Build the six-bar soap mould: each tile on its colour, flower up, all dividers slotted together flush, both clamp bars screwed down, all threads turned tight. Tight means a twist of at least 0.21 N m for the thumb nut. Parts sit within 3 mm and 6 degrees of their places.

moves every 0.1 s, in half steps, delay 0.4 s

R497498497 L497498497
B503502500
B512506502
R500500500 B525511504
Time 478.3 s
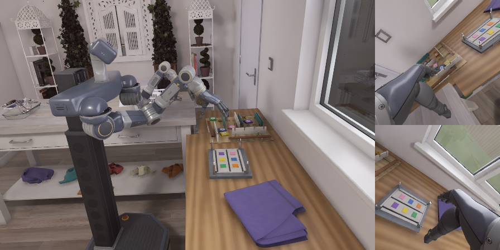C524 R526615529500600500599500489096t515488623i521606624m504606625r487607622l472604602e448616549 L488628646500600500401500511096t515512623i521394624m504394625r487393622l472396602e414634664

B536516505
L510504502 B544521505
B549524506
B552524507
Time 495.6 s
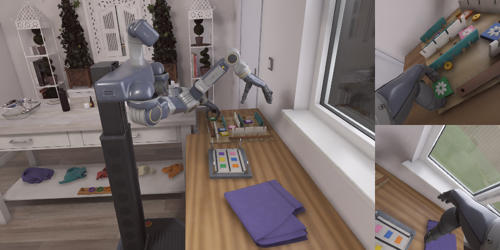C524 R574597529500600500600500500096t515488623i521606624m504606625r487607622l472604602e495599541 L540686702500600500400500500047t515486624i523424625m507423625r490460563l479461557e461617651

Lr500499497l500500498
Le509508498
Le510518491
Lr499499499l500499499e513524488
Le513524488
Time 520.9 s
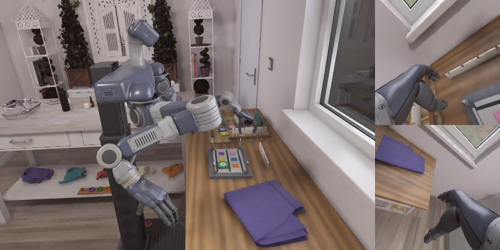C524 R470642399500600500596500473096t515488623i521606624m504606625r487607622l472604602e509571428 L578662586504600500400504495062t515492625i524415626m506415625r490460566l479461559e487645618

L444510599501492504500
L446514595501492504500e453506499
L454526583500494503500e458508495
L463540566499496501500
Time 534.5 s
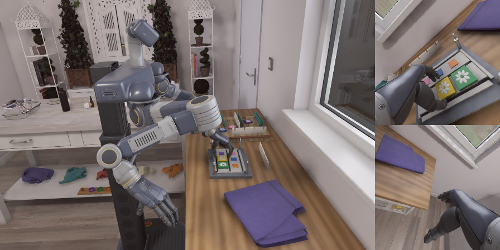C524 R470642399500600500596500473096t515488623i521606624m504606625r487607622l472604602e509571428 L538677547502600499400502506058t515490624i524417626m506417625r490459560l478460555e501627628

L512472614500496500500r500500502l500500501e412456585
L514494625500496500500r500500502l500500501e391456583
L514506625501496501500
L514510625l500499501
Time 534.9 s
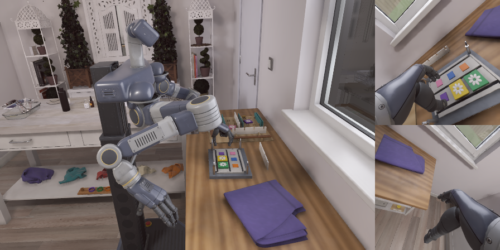C524 R470642399500600500596500473096t515488623i521606624m504606625r487607622l472604602e509571428 L540662559502600499400502504058t515490624i524417626m506417625r490460564l479462558e496618638

L514510625500496500500e401454536
L514510625500496500500e417452524
L514510625501496501500e428460516
L514508625500496500500e441460510
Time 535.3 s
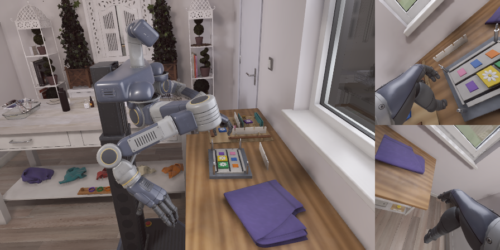C524 R470641399500600500596500473096t515488623i521606624m504606625r487607622l472604602e509571428 L543662583501600499400501502058t515490624i524417626m506417625r490460565l478462559e478611651

L515508624500496500500e460458507
L515512624501496501500e474466504
L514518622503496500500e486476502
L512530605501496499500e493492501
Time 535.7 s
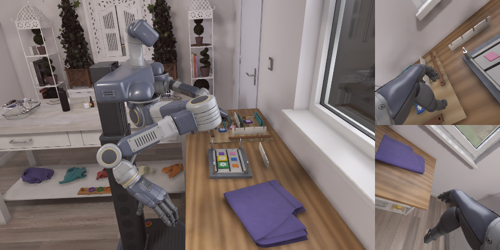C524 R470641399500600500596500473096t515488623i521606624m504606625r487607622l472604602e509571428 L546664610501600499400501499058t515490624i524417626m506417625r490460566l478461559e458601657

L509540584
L505546553500498500500
L502544526
L500528508
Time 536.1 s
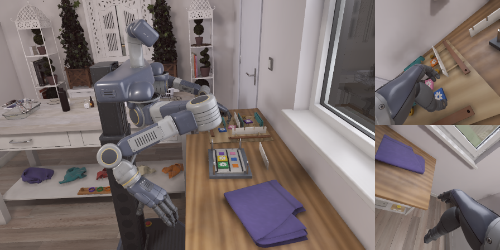C524 R470641399500600500596500473096t515488623i521606624m504606625r487607622l472604602e509571428 L550668637500600500400500496058t515490624i524417626m506417625r490460566l478461559e452594658

L499512501
hold
hold
hold
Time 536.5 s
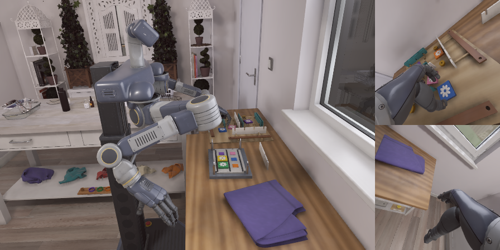C524 R470641399500600500596500473096t515488623i521606624m504606625r487607622l472604602e509571428 L551677648500600499400500494058t515490624i524417626m506417625r490460566l478461559e452598657

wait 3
L497506500t500502500i500498500m500498500
L496516498
L497522500501500501500
L499524501e510506499
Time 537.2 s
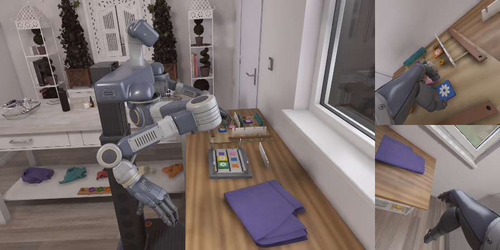C524 R470641399500600500596500473096t515488623i521606624m504606625r487607622l472604602e509571428 L551678648500600500400500495058t515490624i524417626m506417625r490460566l478461559e453599657

L499522499
L499518499
L497512500
L497506500
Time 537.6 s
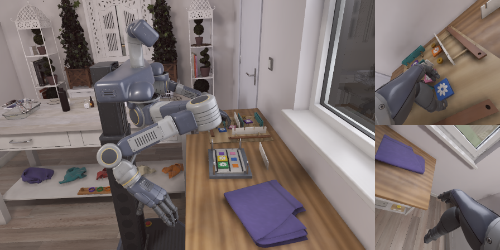C524 R470641399500600500596500473096t515488623i521606624m504606625r487607622l472604602e509571428 L551682648500600500400500495062t515492624i524415626m506415625r490460566l478461559e453601657

hold
hold
hold
Lm500499500
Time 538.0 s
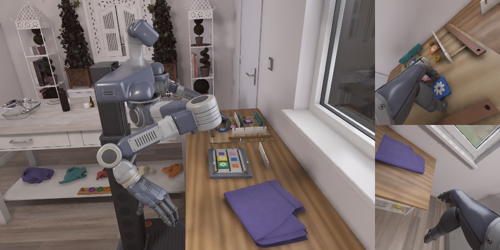C524 R470641399500600500596500473096t515488623i521606624m504606625r487607622l472604602e509571428 L551686647500600500400500495062t515492624i524415626m506415625r490460566l478461559e454603656

hold
hold
Lt500494500i500505500m500505500
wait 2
Lt500496500i500505500m500505500
Lt500496500i500505500m500505500
Lt500496500i500505500m500505500
Lt500501500i500505500m500499500
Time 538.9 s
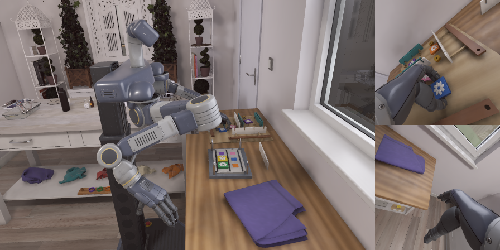C524 R470641399500600500596500473096t515488623i521606624m504606625r487607622l472604602e509571428 L551686647500600500400500495055t515488624i524417626m506418625r490460566l478461559e454603656

Lt500498500i500501500m500501500
Lt501491499i499503499m500504499r500500499l501500499
Lt501484498i499506499m500508498r500500497l501500497
Lt501483498i499508499m500508498
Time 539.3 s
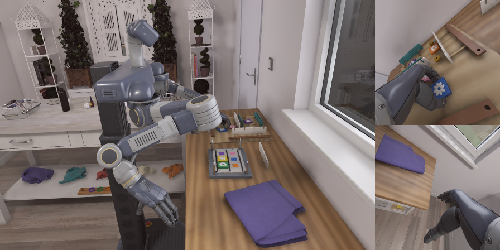C524 R470641399500600500596500473096t515488623i521606624m504606625r487607622l472604602e509571428 L551686647500600500400500495049t515486624i524421626m506422625r490460566l478461559e454603656

Li500509499m500509498r500500497
Lr500500497l501499498
Ll501499498
Lr500500497l500499498
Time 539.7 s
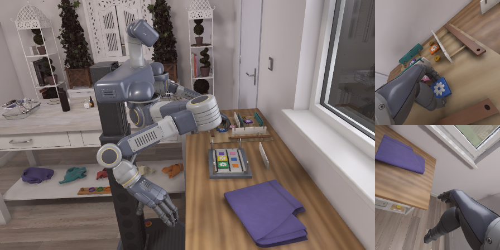C524 R470641399500600500596500473096t515488623i521606624m504606625r487607622l472604602e509571428 L551686647500600500400500495048t515485624i523421625m506422625r490460565l479461558e454603656

L500496500
L500490500r500499497l500500498
L499478499
L497464500t501484497i499508499l500499498
L497442494r499499498l500499498
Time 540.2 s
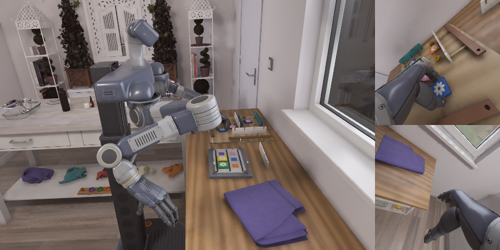C524 R470641399500600500596500473096t515488623i521606624m504606625r487607622l472604602e509571428 L551686647500600500400500494047t515484624i524422625m507422625r490460560l479460555e454603656

L499418482e493452507
L501418453499502501500e501444507
L501440415500504503500r500498499l500499499
L502466390500504503500
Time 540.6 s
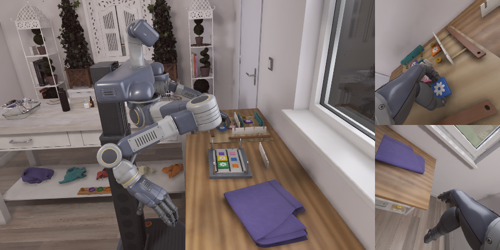C524 R470641399500600500596500473096t515488623i521606624m504606625r487607622l472604602e509571428 L551682647500600500400500495047t515485624i524422625m507422625r491459558l479460553e453601657

L503482381500504503500
L501492380498504504500e558514496
L503494381498504504500e573514491
L503492381500504503500e580522484
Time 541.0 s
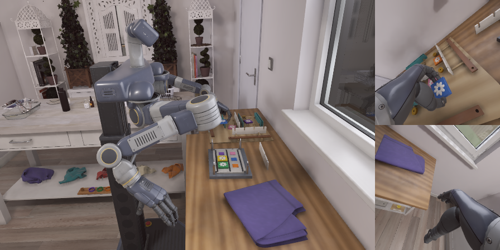C524 R470641399500600500596500473096t515488623i521606624m504606625r487607622l472604602e509571428 L551666637499600500400499496047t515484624i524422625m507422625r490458556l478458551e454591658

L503492378500504503500e586526479
L501494380500504503500e596520469
L501494380500504503500e603518458
L501492380498504504500e605516445
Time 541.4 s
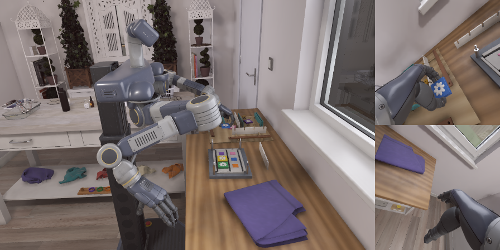C524 R470641399500600500596500473096t515488623i521606624m504606625r487607622l472604602e509571428 L552663611496600500400496499047t515484624i524422625m507422625r490457555l478458551e466594657

L501492380498504504500e602512437
L501496383500504503500e598514424
L503502381500504503500e592518414
L502518393500504503500e576520414
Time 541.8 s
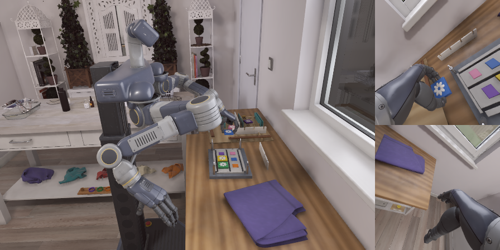C524 R470642399500600500596500473096t515488623i521606624m504606625r487607622l472604602e509571428 L553662584494600501400494502047t515484624i524422625m507422625r490457555l478458551e487599650

L500540414500504503500
L499552442
L499550472
L499536493
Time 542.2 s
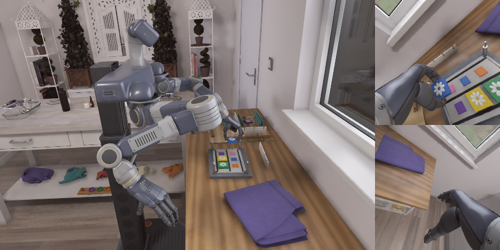C524 R470642399500600500596500473096t515488623i521606624m504606625r487607622l472604602e509571428 L554661557491600501401491505047t515484624i524422625m507422625r490457555l478458551e509602634

L499520501
hold
hold
hold
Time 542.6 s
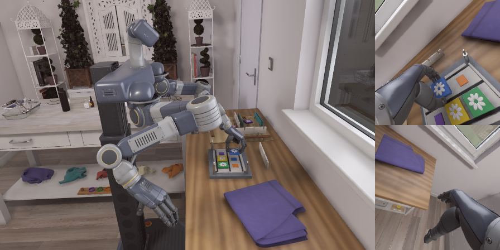C524 R470642399500600500596500473096t515488623i521606624m504606625r487607622l472604602e509571428 L554672543489599501401489506047t515484624i524422625m507422625r490457555l478458551e516609622

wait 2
L497500503
hold
L497498503
hold
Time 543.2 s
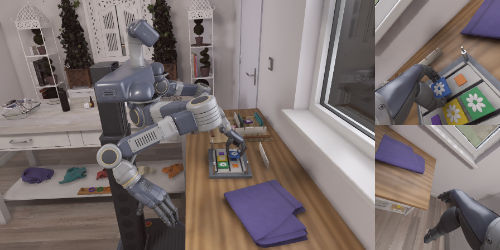C524 R470642399500600500596500473096t515488623i521606624m504606625r487607622l472604602e509571428 L554674543490599501401490507047t515484624i524422625m507422625r490457555l478458551e516610621

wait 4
L499504501
L499510501500500497500e501498499
L499512501
L500508503500502497500
L500506503
L499506501
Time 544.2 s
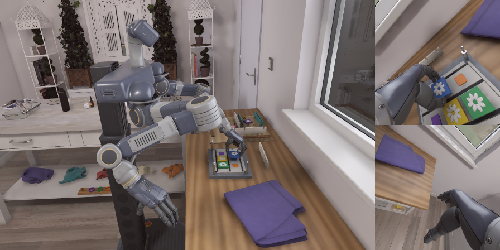C524 R470642399500600500596500473096t515488623i521606624m504606625r487607622l472604602e509571428 L554675543490599501401490507047t515484624i524422625m507422625r490457555l478458551e516610621

L499506501
L499506501
L499506501
L499506501
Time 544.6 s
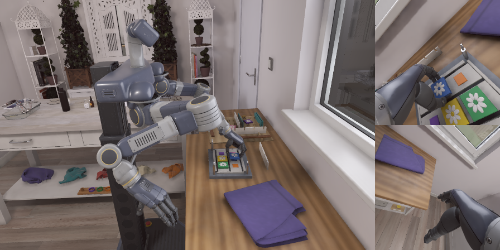C524 R470642399500600500596500473096t515488623i521606624m504606625r487607622l472604602e509571428 L554677543491600501401491507047t515484624i524422625m507422625r490457555l478458551e515611621

L499506501
L497506503
L497506503
hold
